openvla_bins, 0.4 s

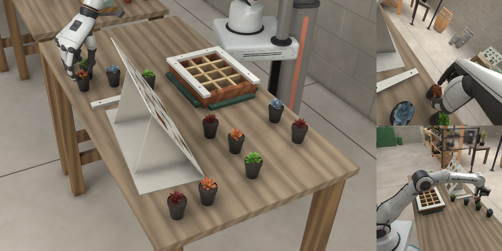R -371 -186 1642, -2 80 60, -60 47 -65, 27, tips 21 33 176, 21 101 178, 9 63 94, -14 59 84, -31 58 76. Base. Camera 914, 1 -80 -60

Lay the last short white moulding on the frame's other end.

124 127 130 128 128 128 22 128 128 128 128 128 128 128 128 128 128 128 128 128 128 128 128 128 128
